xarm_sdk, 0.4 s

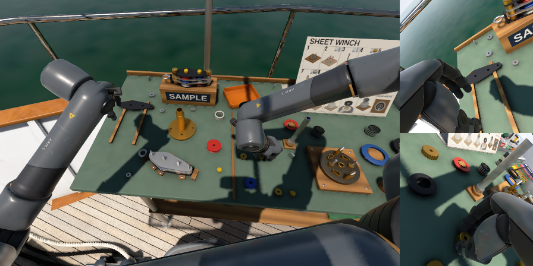R 406 -293 19, 0 0 -100, 17 -99 0, 13, tips 17 32 124, 25 62 125, 6 62 124, -14 43 57. L 584 197 169, -1 3 -100, -100 0 1, 46, tips 17 -15 124, 26 -78 125, 6 -78 125, -13 -40 67. Base. Head -10 54. Camera 123 -13 609, 58 -10 -81, -17 -99 0
right.set_servo_cartesian([405.9, -292.6, 19.4, 179.9, 0.2, 9.6])
right.set_gripper_position(113)
right.move_thumb(16.7, 32.5, 123.5)
right.move_index(24.8, 61.6, 125.0)
right.move_middle(5.6, 61.9, 124.4)
right.move_ring(-13.5, 42.5, 57.0)
left.set_servo_cartesian([583.6, 197.4, 168.6, 179.6, 1.4, -90.0])
left.set_gripper_position(410)
left.move_thumb(16.9, -15.4, 123.5)
left.move_index(26.4, -78.1, 124.7)
left.move_middle(5.6, -78.1, 124.8)
left.move_ring(-13.1, -40.2, 66.8)
base.move(0.0, 0.0, 0.0)
head.move(-9.9, 54.0)

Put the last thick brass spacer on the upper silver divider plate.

right.set_servo_cartesian([409.6, -265.0, 67.9, 180.0, 0.0, 12.9])
right.set_gripper_position(2)
right.move_thumb(18.6, 51.2, 116.7)
right.move_index(23.8, 50.9, 121.1)
right.move_middle(5.6, 53.2, 120.8)
right.move_ring(-13.3, 41.7, 57.4)
left.set_servo_cartesian([586.1, 266.0, 166.9, 179.5, 1.0, -89.9])
left.set_gripper_position(414)
left.move_thumb(17.0, -15.0, 123.6)
left.move_index(26.6, -77.3, 124.7)
left.move_middle(5.6, -78.3, 124.9)
left.move_ring(-13.1, -40.2, 67.1)
